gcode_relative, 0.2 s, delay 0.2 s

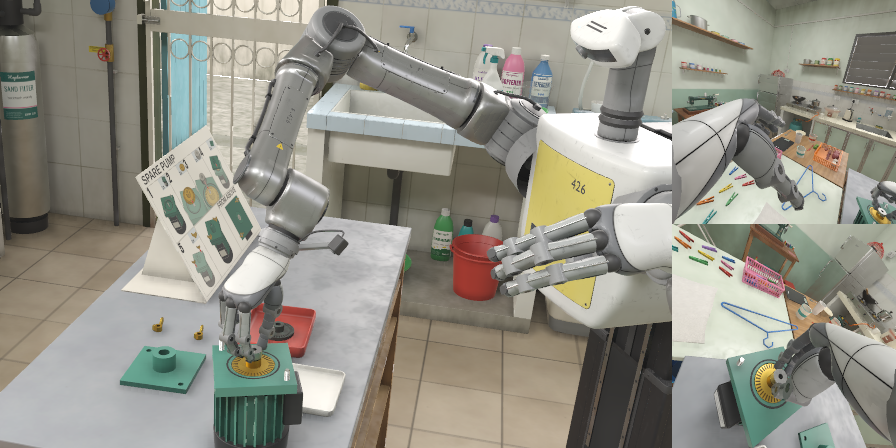R 630 9 177, 0 0 -100, 84 55 0, 20, tips 15 31 135, 26 67 136, 7 66 136, -11 44 72. L 434 415 489, 53 -58 -62, -84 -43 -32, 104, tips 9 10 133, 25 -112 135, 7 -113 135, -11 -113 131. Base. Camera 855 1054 818, -29 -88 -38, -96 29 6

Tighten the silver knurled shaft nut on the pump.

T1 G91 G1 X0.2 Y-0.6 Z0.3 A0.0 B0.1 C-20.8 S2.0
T1 M100 (thumb) 1.2 9.9 -4.3
T1 M100 (index) -0.7 -5.5 -2.2
T1 M100 (middle) 0.0 -5.8 -3.1
T1 M100 (ring) -0.1 -0.2 -2.3
